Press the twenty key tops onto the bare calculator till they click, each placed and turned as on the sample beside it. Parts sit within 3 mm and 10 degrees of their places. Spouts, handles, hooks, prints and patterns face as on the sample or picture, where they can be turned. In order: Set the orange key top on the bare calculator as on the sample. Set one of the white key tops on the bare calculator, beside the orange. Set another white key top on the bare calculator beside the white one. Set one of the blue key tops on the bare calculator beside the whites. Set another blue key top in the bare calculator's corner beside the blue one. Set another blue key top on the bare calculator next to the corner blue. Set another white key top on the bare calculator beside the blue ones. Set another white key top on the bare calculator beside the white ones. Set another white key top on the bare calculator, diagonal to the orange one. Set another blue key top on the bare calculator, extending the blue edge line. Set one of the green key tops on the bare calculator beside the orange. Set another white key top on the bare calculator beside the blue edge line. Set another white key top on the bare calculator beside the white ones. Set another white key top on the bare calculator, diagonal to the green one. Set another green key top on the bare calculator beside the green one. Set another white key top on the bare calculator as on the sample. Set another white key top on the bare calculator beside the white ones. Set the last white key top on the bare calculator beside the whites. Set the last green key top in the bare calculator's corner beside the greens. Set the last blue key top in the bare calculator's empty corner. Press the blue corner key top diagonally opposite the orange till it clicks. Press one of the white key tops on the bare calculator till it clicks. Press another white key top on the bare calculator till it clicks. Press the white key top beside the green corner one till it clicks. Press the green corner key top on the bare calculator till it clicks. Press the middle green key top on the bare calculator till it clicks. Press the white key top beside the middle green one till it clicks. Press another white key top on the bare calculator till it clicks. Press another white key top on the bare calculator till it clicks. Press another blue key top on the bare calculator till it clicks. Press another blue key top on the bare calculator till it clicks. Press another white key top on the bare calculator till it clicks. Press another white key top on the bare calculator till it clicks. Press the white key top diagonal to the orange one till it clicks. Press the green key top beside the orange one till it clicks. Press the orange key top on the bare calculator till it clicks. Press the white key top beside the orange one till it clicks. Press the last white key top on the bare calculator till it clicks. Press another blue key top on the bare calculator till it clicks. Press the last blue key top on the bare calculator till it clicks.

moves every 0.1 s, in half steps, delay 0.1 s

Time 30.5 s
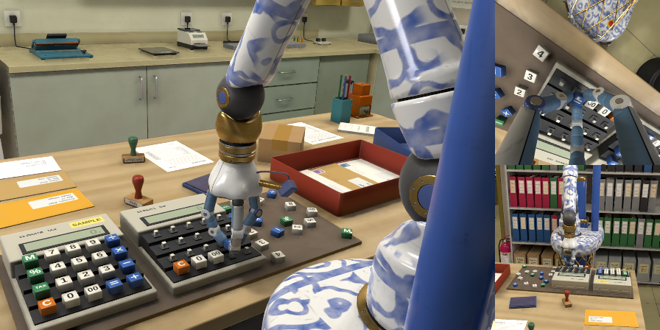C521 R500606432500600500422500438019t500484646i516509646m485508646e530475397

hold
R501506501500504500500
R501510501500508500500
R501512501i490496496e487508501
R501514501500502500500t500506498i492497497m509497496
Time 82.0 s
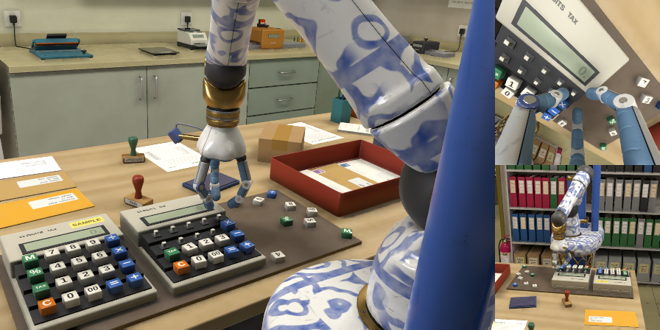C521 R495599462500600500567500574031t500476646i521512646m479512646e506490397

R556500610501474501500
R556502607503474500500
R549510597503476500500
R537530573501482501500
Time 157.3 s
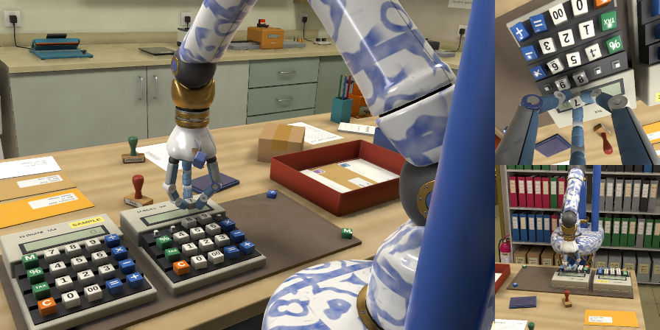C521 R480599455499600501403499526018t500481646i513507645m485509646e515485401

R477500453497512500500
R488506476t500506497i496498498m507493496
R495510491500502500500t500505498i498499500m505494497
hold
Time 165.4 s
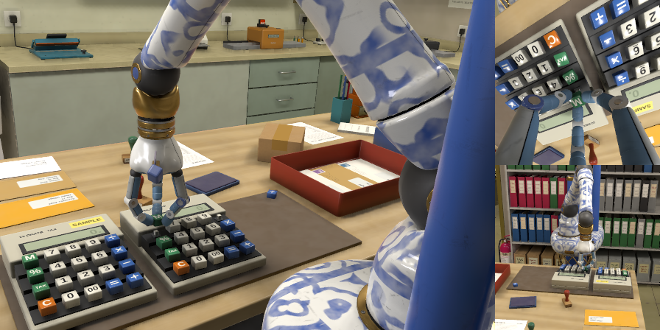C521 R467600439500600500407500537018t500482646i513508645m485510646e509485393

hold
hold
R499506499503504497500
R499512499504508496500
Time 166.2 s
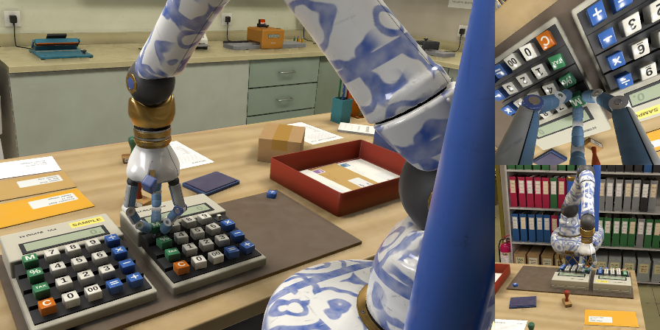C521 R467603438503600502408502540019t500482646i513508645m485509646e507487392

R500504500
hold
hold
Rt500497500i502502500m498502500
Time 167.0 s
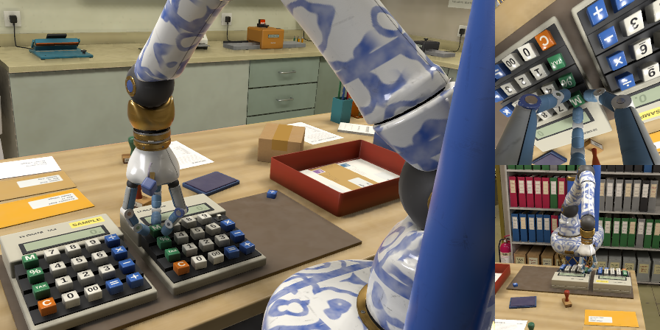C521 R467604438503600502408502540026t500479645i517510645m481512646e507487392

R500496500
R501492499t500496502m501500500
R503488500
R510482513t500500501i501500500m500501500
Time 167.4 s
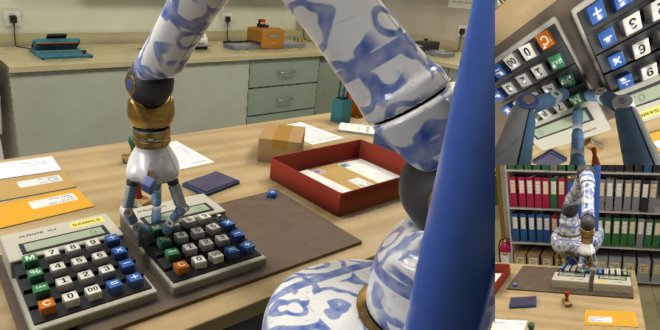C521 R467603438503600502408502540029t500476646i517511645m480512646e507487392

R521480527t500502500i502501501m499500500
R539482552i502501501
R557488573i502501501
R567494590499500501500e520504544
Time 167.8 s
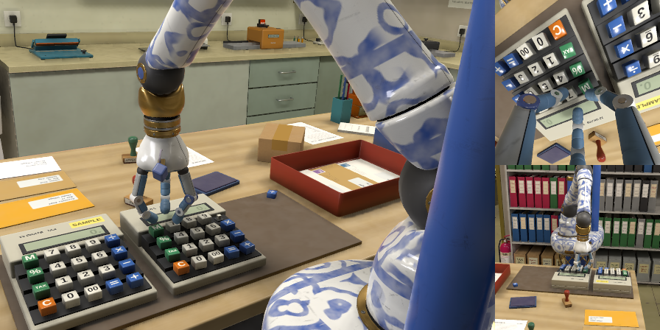C521 R472599445503600502408502540030t500476647i519511646m480512646e510485394

R574498601
R576500602i501500500
R577500601501500501500
R577502601
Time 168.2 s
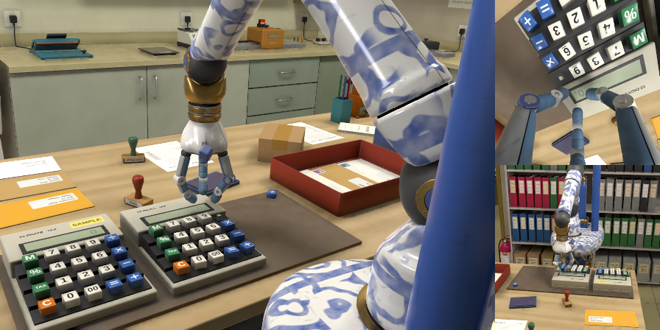C521 R488599465502600500408502540031t500476647i520512646m480512646e515487406

R577504601
R576512599501500501500
R576520599500498503500
R573530596
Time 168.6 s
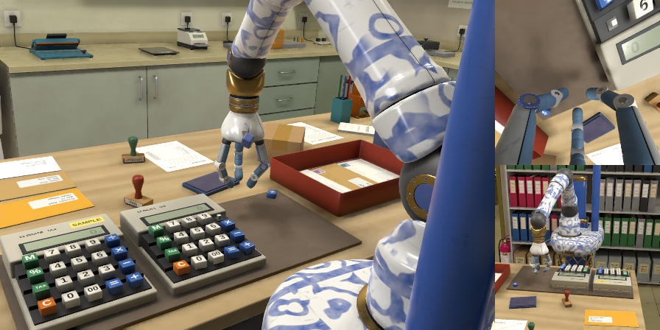C521 R505600487501600500408501540031t500476647i520512646m480512646e522494420

R567536590e524562563
R552536569
R534534547
R519524526
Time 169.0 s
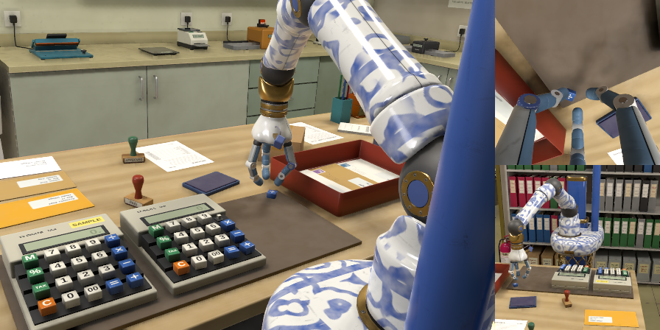C521 R520607506500600499408500539031t500476647i520512646m479512646e529507434

R505514509
hold
hold
R500500500
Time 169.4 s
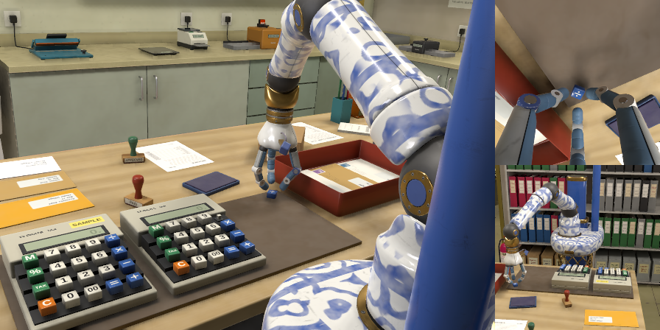C521 R523611509500600500408500539031t500476647i520512646m479512646e530510437

hold
R500502500
R499510499
R497516500500498500500
R497518500
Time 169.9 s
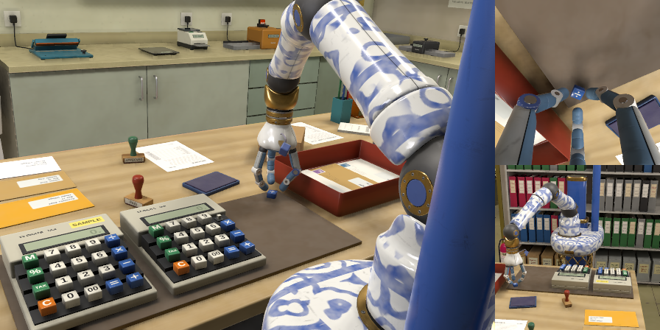C521 R523612509500600500408500539031t500476647i520512646m479512646e530511437

R500516500t500503499i498499500m502499500
R500512500t500506499i496498500m504498500
R500508500t500505500
R500504500t500504500i496498500m504498500
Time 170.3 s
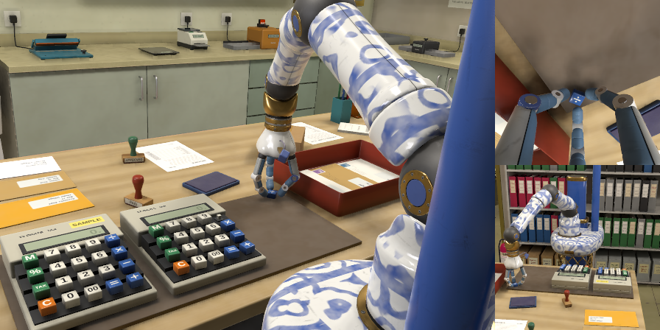C521 R522615509500600500408500539027t500479646i519511646m481511646e530513438

Rt500503500i496498500m504497500
Rt500502499i497498499m503498499
Rt500505497i493496496m507496496
R499500499500498500500t500508496i489494494m510494494
R493496487500494500500
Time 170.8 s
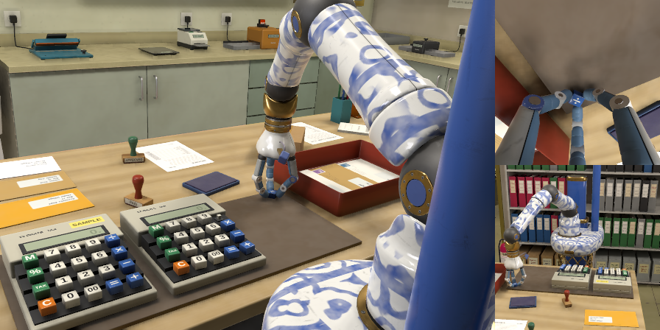C521 R522616509500600500408500539021t500482646i516509646m484509646e530513438

R486490471500486500500t500506497i490495495m510495495
R473480446500474500500
R461472424500464500500m510496495
R450466404500454500500
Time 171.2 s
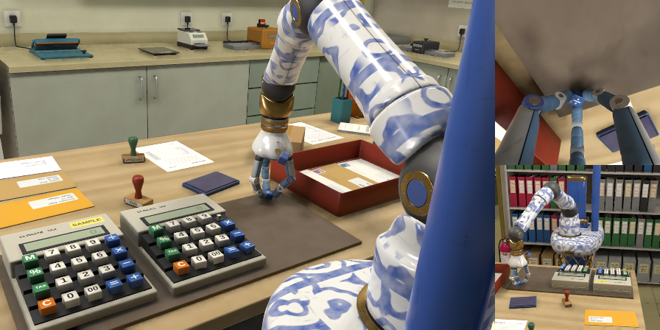C521 R519614503500600500404500528019t500483645i516509646m484509646e529507434

R444464393499448499500
R443462389499446499500
R443462389499446499500
R444464393497448500500e494450433
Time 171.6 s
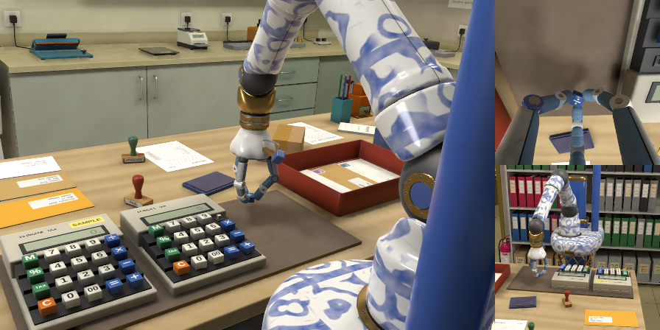C521 R507606480500600501400500490019t500483645i516508646m484509646e527492420

R448470403497452500500
R462480426499464499500
R474490450499476499500
R486500474497488500500
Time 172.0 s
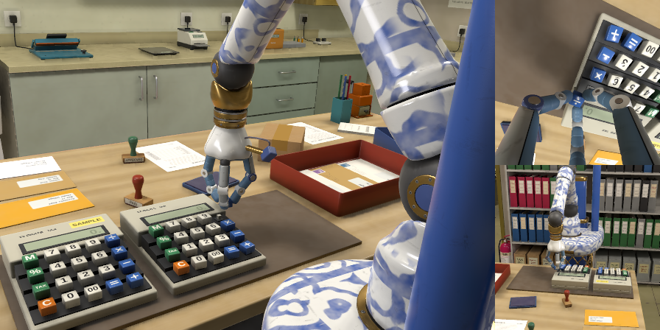C521 R496600460500600501410501457019t500483645i516508646m484509646e526482407

R495506491499496501500
hold
hold
hold
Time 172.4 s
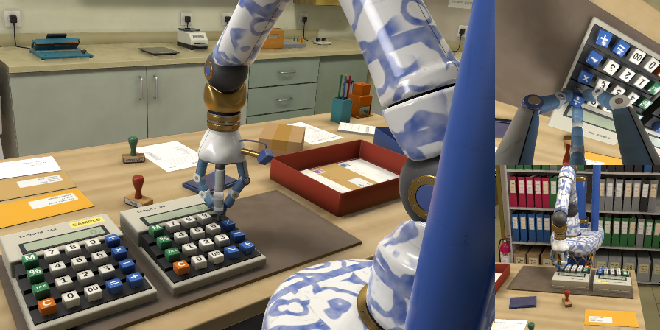C521 R494601457500600500412500452019t500483645i516508646m484509646e526482406

R500504500500496500500
R500510497500492500500
R500514497
R501516499t500504499i492497497m508497497
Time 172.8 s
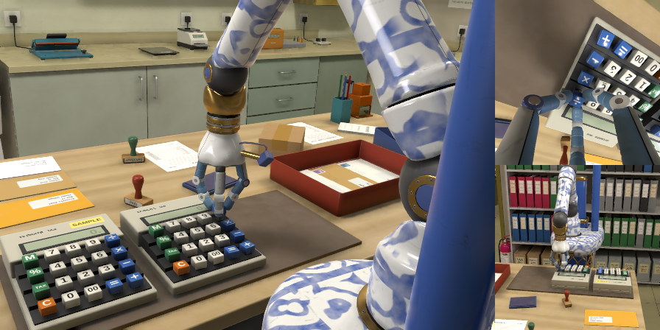C521 R494602456500600500414500449019t500483645i516508646m484509646e525482407

R501512501t500501499i497499499m503499499
R501506501t500501500i499500500m501500500
R500502500t500501500i499500500m501500500
hold
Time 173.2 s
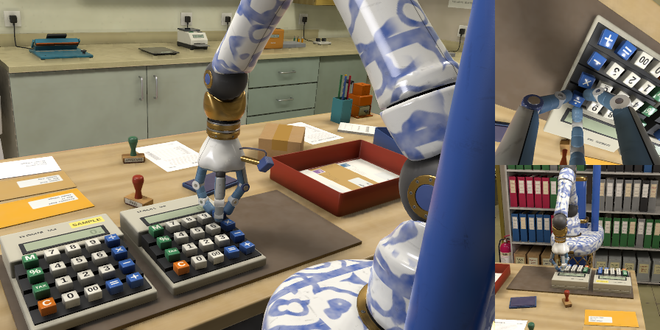C521 R494604456500600500414500449021t500482646i517509646m483509646e525483408

R500502500
hold
Rt500499499i501500499m499501499
Rt500497499i503501499m497502499
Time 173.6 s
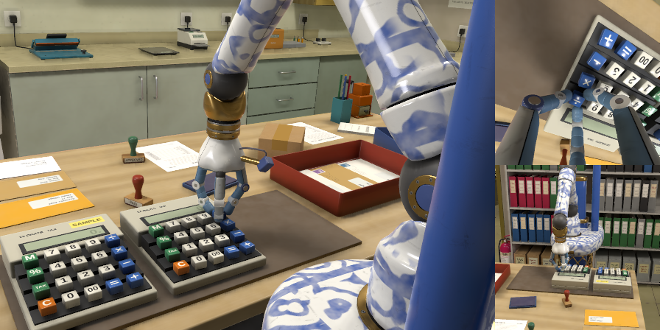C521 R494604456500600500414500449022t500482646i517509646m483509646e525483408

R500500500
R500498500i503501500m497502500
Ri503501500m499500500
R500496500
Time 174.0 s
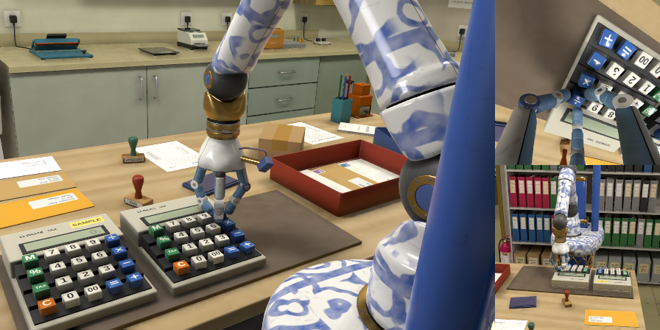C521 R494604456500600500414500449027t500479645i519510645m480511645e525483408

Ri502501501m501499500
R500494500500496500500m501500501
R500492500500490500500t500498501i500501501m500501501
R500488500500480500500
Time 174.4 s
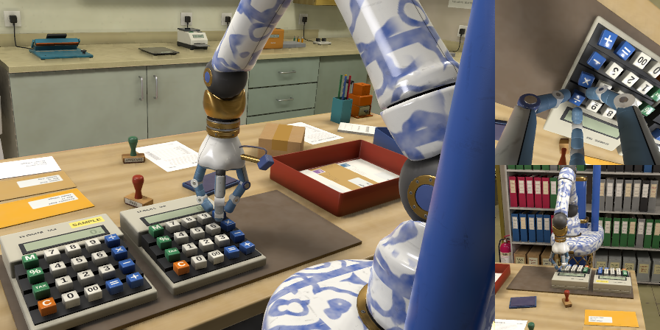C521 R494603456500600500415500447029t500479645i521511646m480511646e525483408

R500484500500470500500t500500501i499500500m501500500
R500482500500460500500t500503501i496498501m503498501
R501480501500452500500t500504500
R501482501500454500500t500505500i496498500m504498500
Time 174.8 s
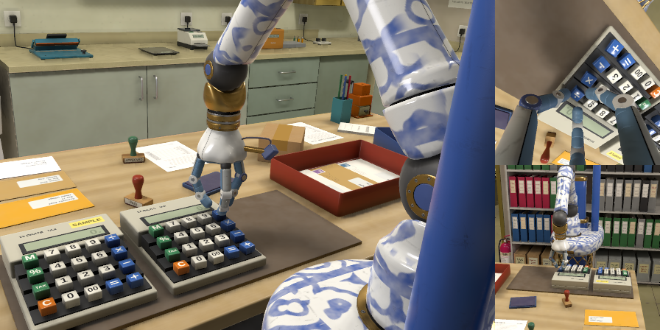C521 R494600456500600500432500427026t500480647i519511647m482511647e528482408

R500486500500462500500t500505500i495497500m505497500
R499494499500472500500t500504501i495497500m505497500
R500502500500480500500t500505500i495498500m505497500
R500506500t500505500i495497500m505497500
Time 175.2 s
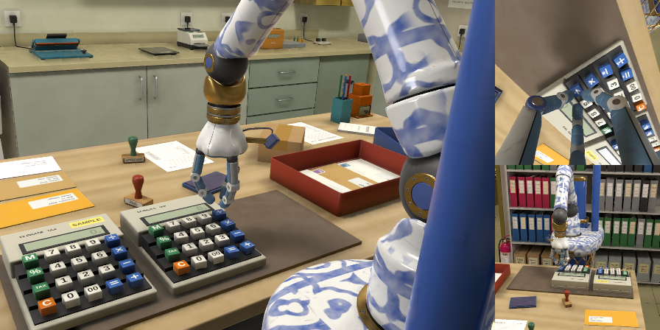C521 R494597456500600500453500412014t500485647i514508647m487508647e530481408

R500504500t500506500i495497500m505497500
R500502500500500500500t500505500i495497500m505497500
Rt500505500i494497500m505497500
Rt500502499i498499499m502499499
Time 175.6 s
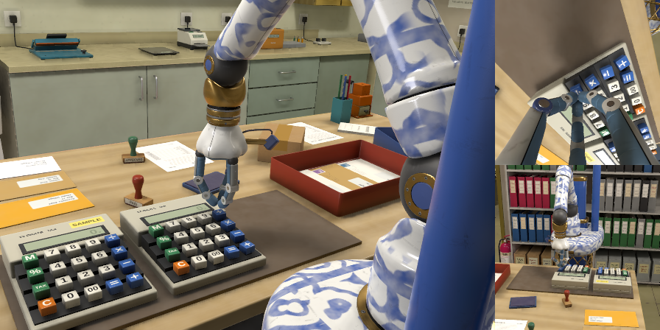C521 R494598457500600500456500410002t500492647i508505647m492505647e530481409

Rt500505497i493496496m507496496
R500502500t500506497
R500510500t500505498m506496497
R500518500
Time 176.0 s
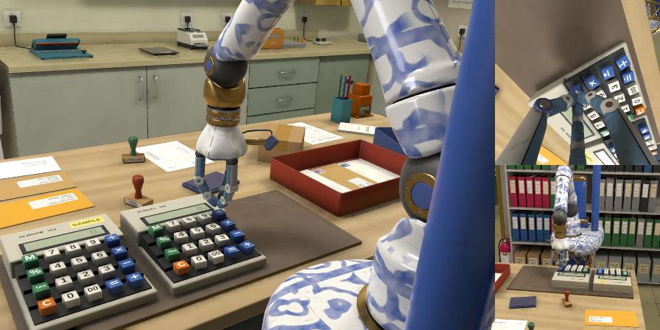C521 R494599457500600500456500410000t500493647i507504647m494504647e530481409

R501524501
R501524501
R500520500t500506497i493496496m507495496
R500524500t500509496i489494494m511493494
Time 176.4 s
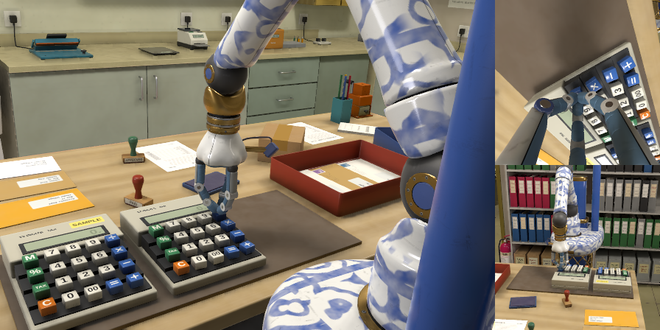C521 R494602457500600500456500410000t500493647i507504647m494504647e529483410

Rt500510495i487493493m512492493
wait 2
R501506499
R499490499
R489486491
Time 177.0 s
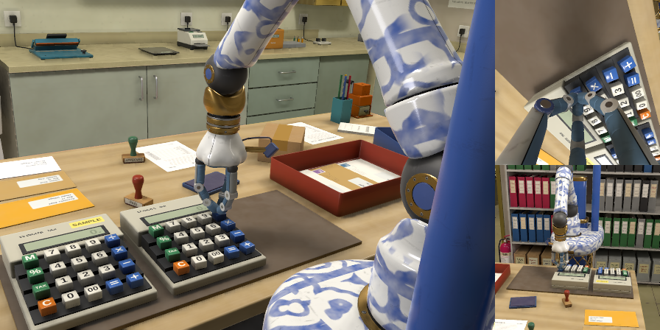C521 R494602457500600500456500410000t500494646i506503647m494504647e529482410

R475488483
R469496480
R472506480
R485520487
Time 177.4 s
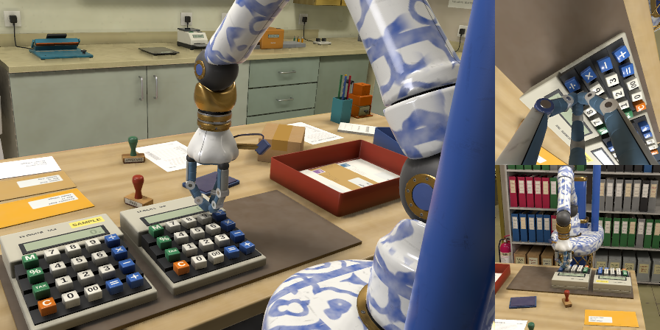C521 R489600454500600500456500410000t500494647i506504647m494504647e528482408

R494530497
R500524500t500507497i491495495m509495495e487510504
R500520500t500509495i489494493m511493493
R500506500t500510495i488493493m512493493
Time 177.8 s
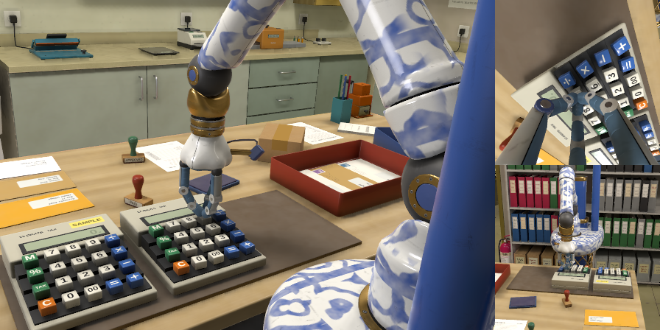C521 R487602452500600500456500410000t500494646i506503647m494504647e526483408

R499490499
R487486490
R478488483
R471498481
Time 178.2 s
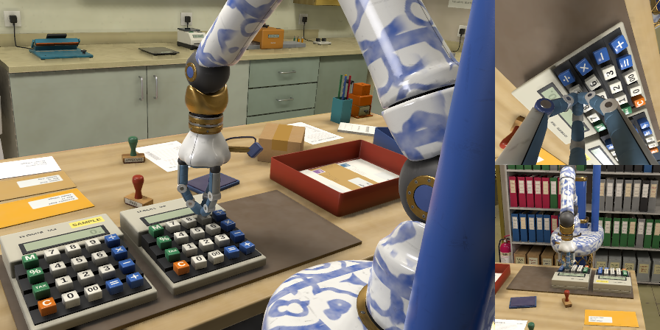C521 R486600451500600500456500410000t500494647i506504647m494504647e526482407

R471506481
R483520488
R496530496
R500524500
